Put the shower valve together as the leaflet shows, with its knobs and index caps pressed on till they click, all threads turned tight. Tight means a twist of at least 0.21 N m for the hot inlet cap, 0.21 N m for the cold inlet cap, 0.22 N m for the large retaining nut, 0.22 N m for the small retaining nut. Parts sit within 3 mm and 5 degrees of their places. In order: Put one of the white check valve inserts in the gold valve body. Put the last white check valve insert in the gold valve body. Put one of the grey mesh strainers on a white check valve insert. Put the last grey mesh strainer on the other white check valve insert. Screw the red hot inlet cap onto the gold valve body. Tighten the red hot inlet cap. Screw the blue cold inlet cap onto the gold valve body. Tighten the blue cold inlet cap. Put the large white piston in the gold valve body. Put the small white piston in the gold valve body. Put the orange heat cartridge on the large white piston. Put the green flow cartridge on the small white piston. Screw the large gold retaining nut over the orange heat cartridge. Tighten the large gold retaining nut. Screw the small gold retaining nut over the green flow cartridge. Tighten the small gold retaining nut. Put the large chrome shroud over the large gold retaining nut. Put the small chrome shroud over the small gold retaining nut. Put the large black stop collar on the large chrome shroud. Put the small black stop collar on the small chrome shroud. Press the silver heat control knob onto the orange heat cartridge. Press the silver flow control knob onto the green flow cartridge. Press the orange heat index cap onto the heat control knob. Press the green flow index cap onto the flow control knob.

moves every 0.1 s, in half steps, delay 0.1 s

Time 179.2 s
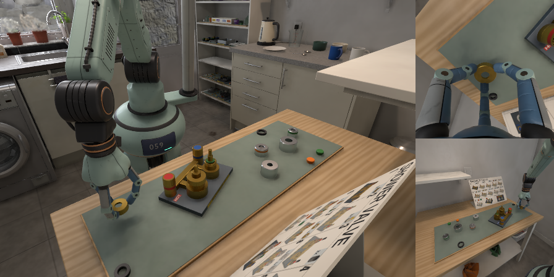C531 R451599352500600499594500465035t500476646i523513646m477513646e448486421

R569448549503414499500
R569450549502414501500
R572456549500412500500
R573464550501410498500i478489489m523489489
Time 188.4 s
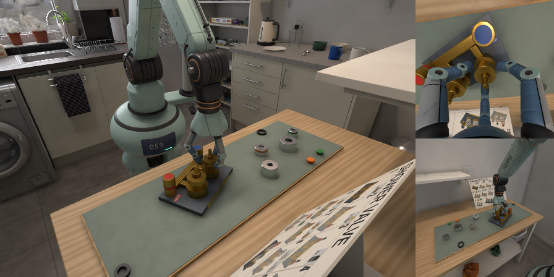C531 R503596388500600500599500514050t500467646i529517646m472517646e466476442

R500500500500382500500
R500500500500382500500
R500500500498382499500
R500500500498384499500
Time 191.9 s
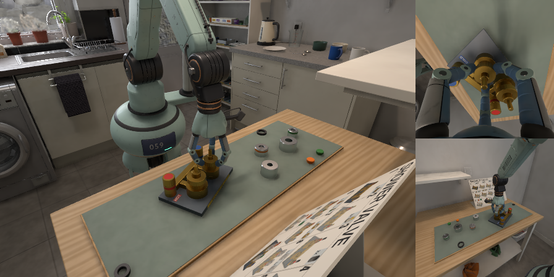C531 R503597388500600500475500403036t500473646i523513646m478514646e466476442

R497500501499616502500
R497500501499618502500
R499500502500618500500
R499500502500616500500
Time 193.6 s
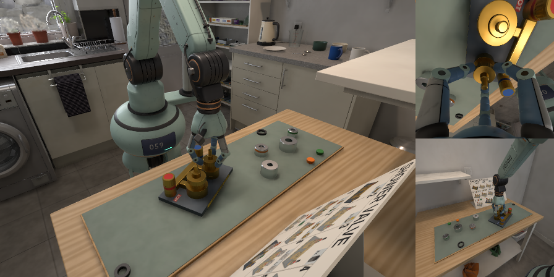C531 R503597388500600500429500571041t500471646i524514646m475515647e466476441

Ri503502500
Rt500499500i502502500m498501500
R500500500500492500500t500499500i502501500
R500500500500450500500
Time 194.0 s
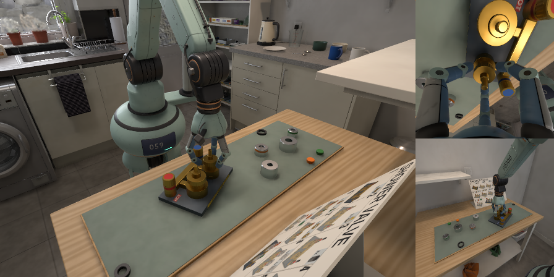C531 R503597388500600500429500570048t500468646i527516646m472516647e466476441

R500500500500406500500
R500500500500388500500
R500500500500382500500
R500500500500382500500
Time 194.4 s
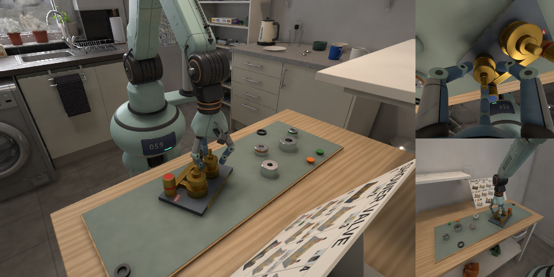C531 R503597388500600500400500508049t500467646i528516646m472516647e466476441

R500500500501382498500
R500500500501382498500
R500500500500382500500
R500500500500382500500
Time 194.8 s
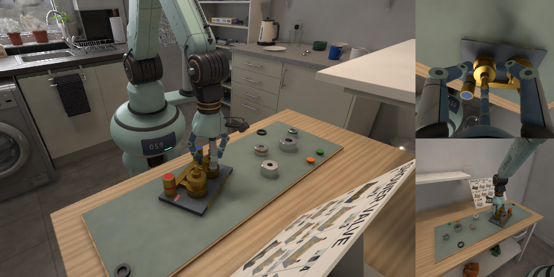C531 R503597388500600500431500428049t500467646i528516646m472516647e466476441

R500500500500382500500
R498500499500382500500
R500500500501380498500
R500500500501382498500
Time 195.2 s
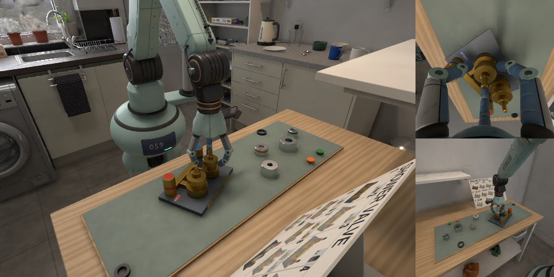C531 R502597388500600500514500401049t500467646i528516646m472516647e466476442

R500500500500384500500
R500500500500382500500
R500500500500382500500
R500500500500384500500
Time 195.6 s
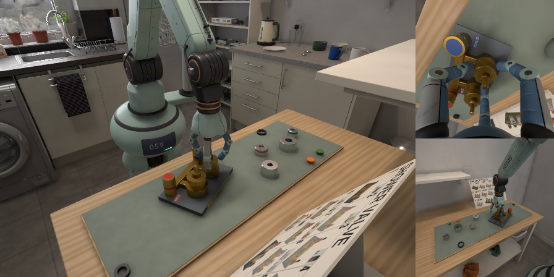C531 R503597388500600500586500449049t500467646i528516646m472516647e466476441

R500500500500382500500
R500500500500382500500
R500500500500384500500
R500500500500382500500
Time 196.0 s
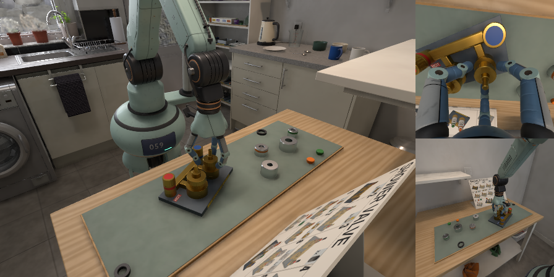C531 R502597388500600500594500535049t500467646i528516646m472516647e466476441

R500500500500382500500
R500500500500382500500
R500500500501382498500
R500500500501382498500
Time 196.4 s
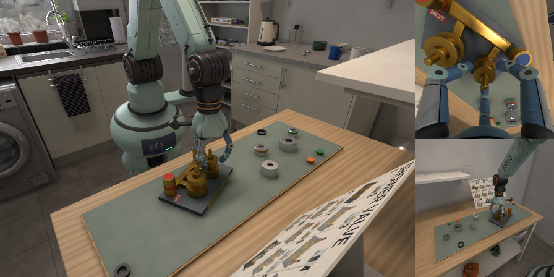C531 R502597388500600500531500595049t500467646i528516646m472516647e466476441

R500500500498392499500t500504500i496498500m505497500
R500500500498434499500
R500500500500476500500t500504500
Rt500504500i496498500m505497500
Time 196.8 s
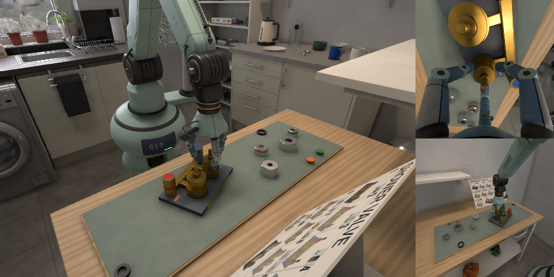C531 R503597388500600500468500595042t500471646i526515646m475514647e466476441

Rt500504500i496498500m501500499
Rt500499500
Rt500501500i499500500m502498499
Rt500505498i495497498m508495497
Rt500509497i491494496m513493496
hold
R500500500500508500500i491495496
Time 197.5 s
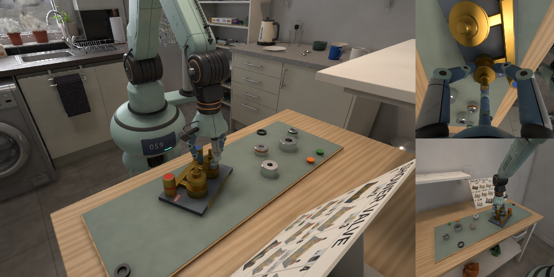C531 R503597388500600500468500595037t500473646i522513646m477514646e466476441

R500500500500550500500
R500500500500594500500t500508497i490495496m511492495
R498500499500614500500t500509497i489495496m511491495
R498500499500616500500t500510497i487495495m513490494
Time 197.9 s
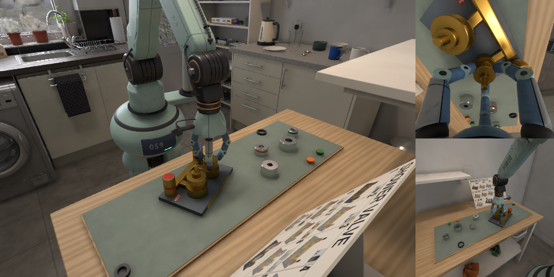C531 R503597388500600500516500599036t500473646i523512646m478514647e466476441

R498500499499618502500i486494494m514490493
R498500499501616503500
R500500500502618501500
R498500499500618500500
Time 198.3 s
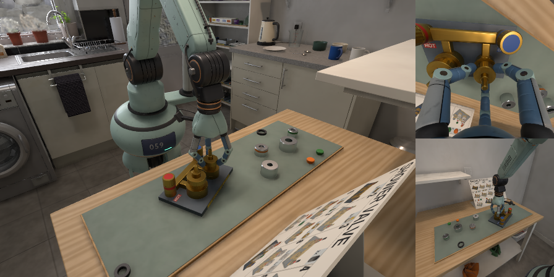C531 R503597388500600500587500550036t500474646i522513646m477514646e466476441

R498500499500618500500
R498500499500618500500
R498500499500618500500
R498500499500618500500
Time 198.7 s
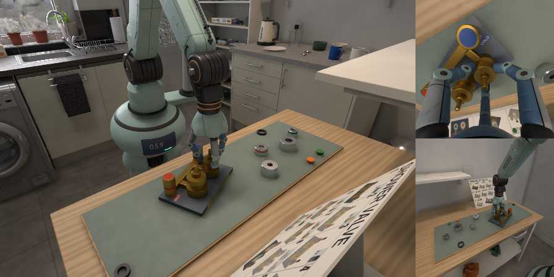C531 R503597388500600500593500464036t500474646i523513646m478515646e466476441

R498500499500618500500
R498500499502616501500
R497500501502618501500t500510496i486495494m513489494
R497500501500618500500
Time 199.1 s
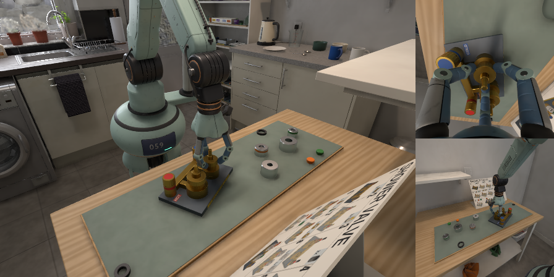C531 R503597388500600500530500405036t500474646i523512646m478514646e466476441

R497498501499618502500
R497498501499618502500
R497500501500616500500
R497500501500618500500
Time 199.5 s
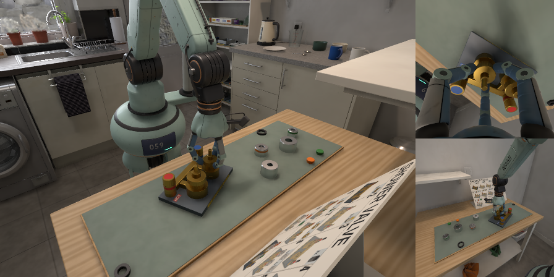C531 R503597388500600500444500417036t500473646i523512646m478514646e466476441

R497500501500618500500
R499498502500618500500
R499498502500620500500
R499500502500618500500
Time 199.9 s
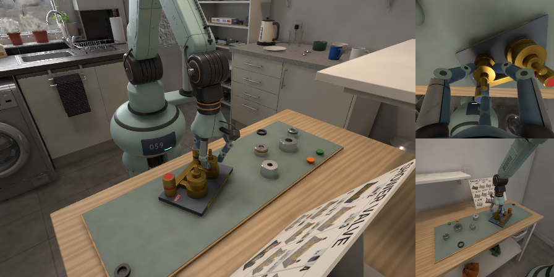C531 R503597388500600500400500492036t500473646i522512646m478513646e466476441

R500500500502618501500
R500498500501610503500
R500498500499568502500
hold
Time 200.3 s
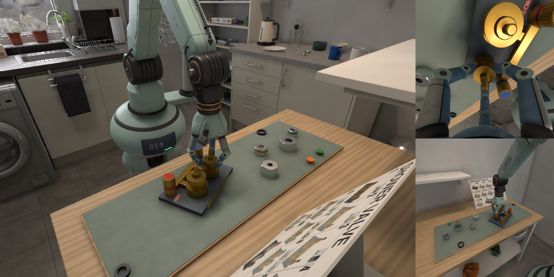C531 R503597388500600500426500568036t500473646i522512646m478513646e466476441

R500498500500504500500
hold
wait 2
Ri487496495m513489493
hold
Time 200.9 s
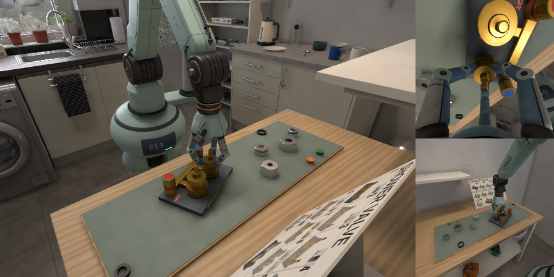C531 R503597388500600500429500571036t500473646i522513646m478513646e466476441

R497498501
hold
hold
Rt500508497i491496497m511492495
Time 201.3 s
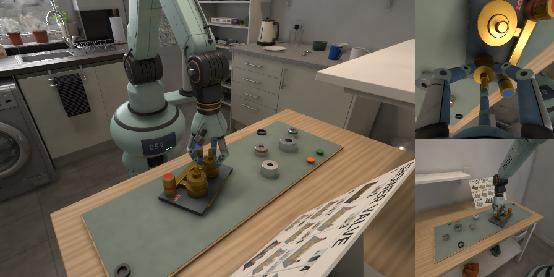C531 R502597388500600500429500571037t500472647i522513646m476513647e466476441

Rt500503499i497499499m504497499
Rt500499500i501501500m499501500
R500498500t500497500i503502500m497502500
Rt500496500i504503500m496503500
hold
Ri503501500m497502500
Rt500499500
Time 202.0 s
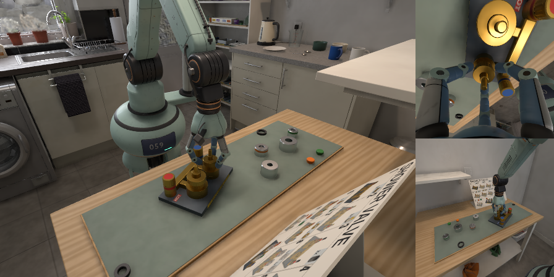C531 R502597388500600500429500571046t500468647i525516646m473515647e466476441

R500500500500492500500i502501501
R500500500500454500500i502501501
R500500500500414500500
R500500500500398500500
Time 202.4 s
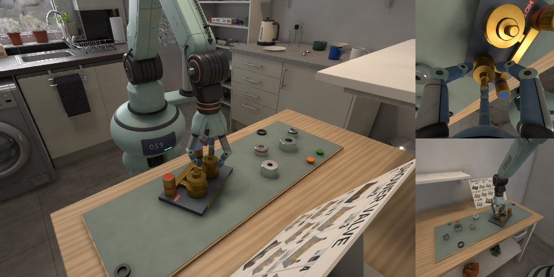C531 R502597388500600500415500552049t500468647i528516647m471516647e466476441

R500500500501394498500
R500500500501392498500
R500500500500392500500
R500500500500394500500
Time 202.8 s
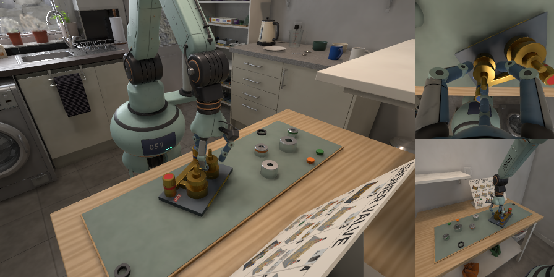C531 R502597388500600500404500473049t500468647i528516647m471516647e466476441

R500500500500394500500
R500500500500394500500
R500500500501394498500
R500500500501392498500
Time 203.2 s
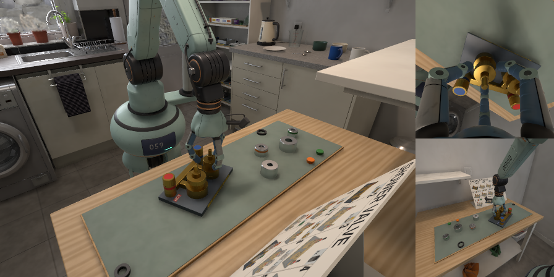C531 R502597388500600500452500412049t500468647i528516647m471516647e466476441

R500500500500392500500
R500500500500392500500
R500500500500392500500
R500500500500394500500
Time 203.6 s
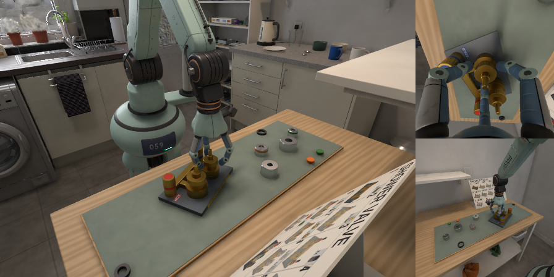C531 R502597388500600500532500405049t500468647i528516647m471516647e466476442

R500500500500394500500
R500500500500394500500
R500500500500400500500t500505500i496497500m505498500
R500500500500438500500
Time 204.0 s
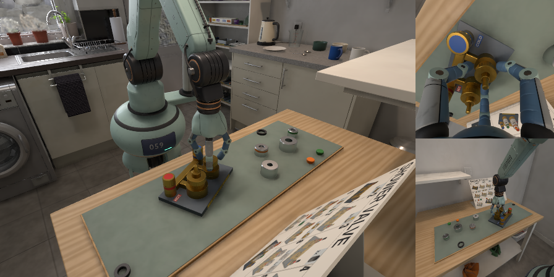C531 R502597388500600500591500458049t500468647i528516647m471516647e466476442

R500500500500480500500t500505500i495497500m505497500
Rt500505500i495497500m505497500
Rt500505500i499500500m505497500
Rt500503500m501500500
Rt500509496i486492494m513493494
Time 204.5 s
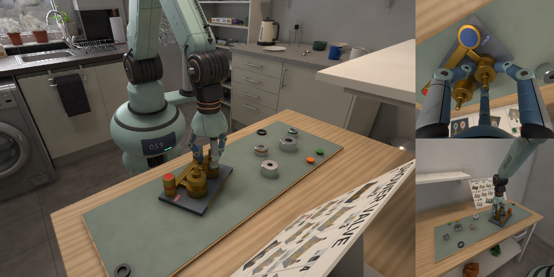C531 R502597388500600500597500474039t500474647i525515647m476514648e466476442

Rt500517492i476486488m522487488
R500500500500506500500t500518491i475485486m524486486
R500500500500542500500t500517492i476486487m523486487
R500500500500580500500m523487488
R500500500500596500500t500518492i474487486m524486487
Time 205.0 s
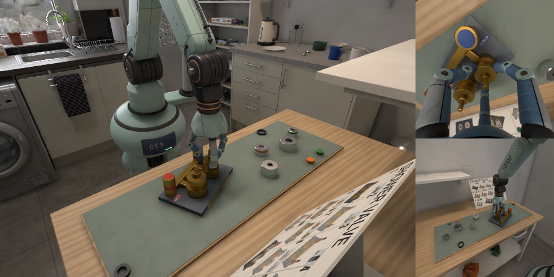C531 R502597388500600500592500461035t500476646i524512646m478513646e466476441

R500500500500598500500t500520490i471486484m527484484
R500500500500598500500t500523489i468484481m529483482
R498500499500598500500t500524488i467483480m531482481
R498498499500600500500
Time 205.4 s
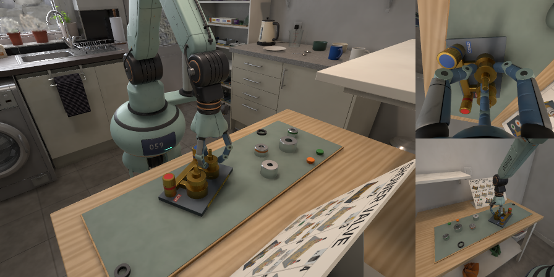C531 R503597388500600500542500409035t500476646i523513646m478513646e466476441

R498498499500598500500
R498500499500598500500
R498500499500600500500
R498498499500600500500i466485480
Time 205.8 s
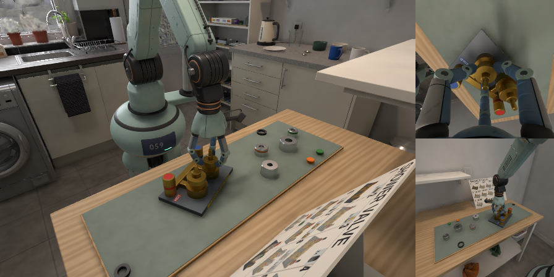C531 R503597388500600500470500405035t500476646i524512646m478513646e466476441

R496498498500594500500
R496500498502580501500
R496500498501562503500
R499498497499548502500i465486480m527481482
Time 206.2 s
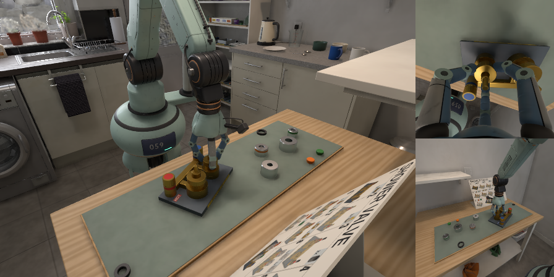C531 R503597388500600500416501446035t500475646i524512646m480514646e466476441

R499498497500542500500
R497498496500538500500
R497500496500534500500
R496500498500530500500i465489480m525477481
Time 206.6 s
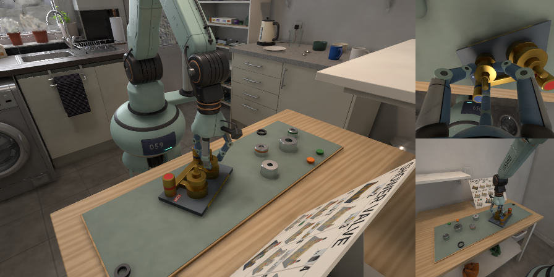C531 R503597388500600500403500476035t500475646i524510646m481515646e466476441

R497498501499528502500
R497498501499526502500i465492481m524474481
R497498501500522500500i464493481m523472481
R497498501500514500500
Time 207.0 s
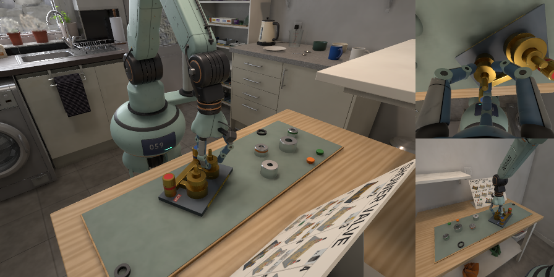C531 R503597388500600500400500497034t500475646i524508646m482518646e466476441

Rt501525487i464494480m522471480
Ri464495480m522470480
Rt501525487i463495480m521469480
Rt501520491i471492485m520477485
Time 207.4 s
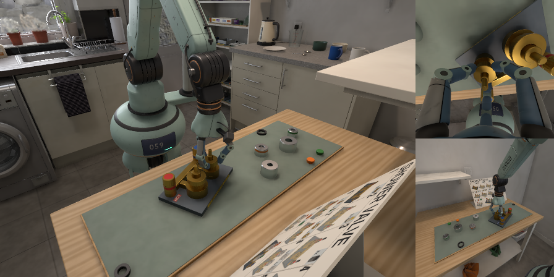C531 R503597388500600500400500502034t500475646i524509646m481517646e466476441

Rt500507498i490498497m507492497
Rt500499500i502499500m500501500
Rt500497500i503501500m498502500
R498500499t500496500i504503500m496503500
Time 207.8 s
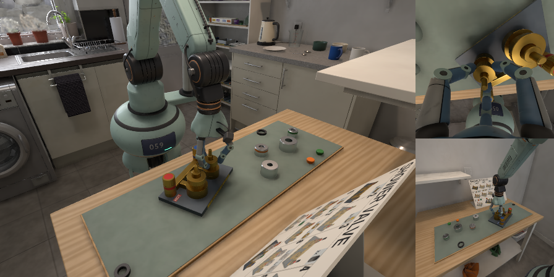C531 R503597388500600500400500502037t500473647i525509646m481517646e466476441

Rt500495500i504506500m492501500
Rt500495499i503506500m492499500
Rt500498500i501505500
Rm497498500
